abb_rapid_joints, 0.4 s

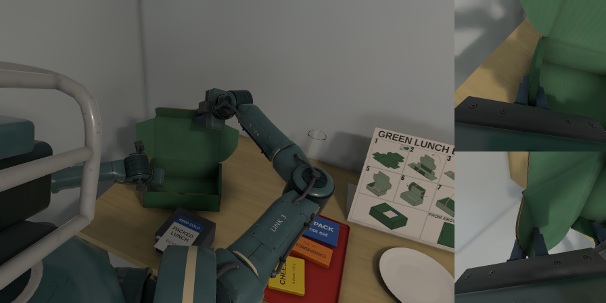R joints 95 44 -86 74 -80 46 -75, 681 -190 230, 63 50 -59, -68 0 -73, 15. L joints 72 4 -83 77 -144 81 -106, 581 -45 26, 60 1 -80, 1 -100 -1, 9. Torso joints 376. Base. Camera -162 -225 719, 80 -6 -59, -1 -100 9
T_ROB_R: MoveAbsJ [95.1,43.6,-85.6,74.0,-80.0,45.6,-75.5], vmax, fine, tool0;
T_ROB_R: g_MoveTo 14.5;
T_ROB_L: MoveAbsJ [72.2,3.9,-83.1,77.0,-144.1,80.9,-105.7], vmax, fine, tool0;
T_ROB_L: g_MoveTo 9.1;
Set_torso [376.2];
Set_base [0.0,0.0,0.0];

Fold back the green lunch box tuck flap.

T_ROB_R: MoveAbsJ [83.0,45.8,-88.4,77.7,-106.3,5.7,-72.3], vmax, fine, tool0;
T_ROB_R: g_MoveTo 12.5;
T_ROB_L: MoveAbsJ [71.5,3.1,-84.6,75.3,-146.0,80.5,-104.6], vmax, fine, tool0;
T_ROB_L: g_MoveTo 0.0;
Set_torso [371.0];
Set_base [0.1,0.0,0.0];
